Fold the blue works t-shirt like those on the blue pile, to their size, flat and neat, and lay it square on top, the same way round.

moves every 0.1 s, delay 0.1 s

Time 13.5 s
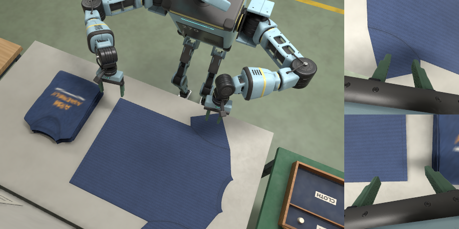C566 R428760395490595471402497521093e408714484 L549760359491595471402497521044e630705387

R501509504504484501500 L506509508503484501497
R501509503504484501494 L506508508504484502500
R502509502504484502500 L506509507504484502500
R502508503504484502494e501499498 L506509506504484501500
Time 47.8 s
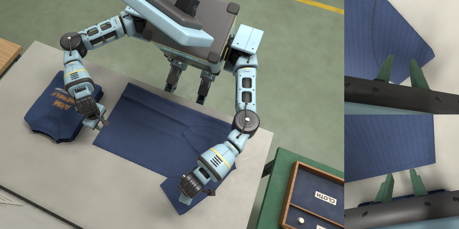C566 R412779359500600500459500409034e389721433 L519780278500600500459500409033e571718335

B532500500
B520501500
hold
hold
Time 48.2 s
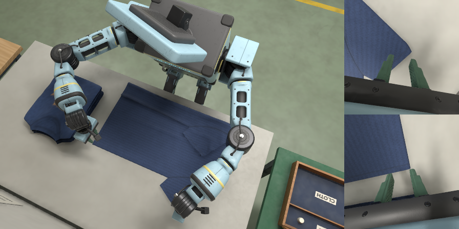C566 R406780345500600500459500409034e383721419 L513780264500600500459500409033e565718321

hold
hold
hold
hold
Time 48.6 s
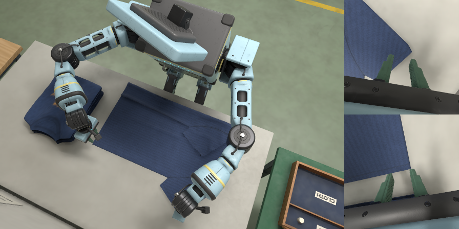C566 R407779345500600500459500409034e383721419 L513779265500600500459500409033e566718321

hold
hold
hold
R500502500 L500502500
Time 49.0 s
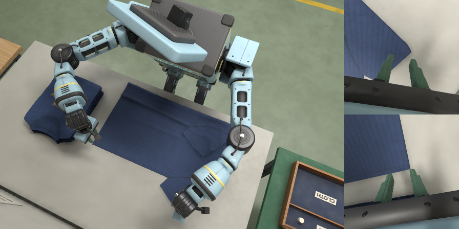C566 R406779345500600500459500409034e383721419 L513779265500600500459500409033e565718321

R499509501 L500509501
R498516501 L500516501
R498520501 L500520501
R498521501 L499521502500501500500
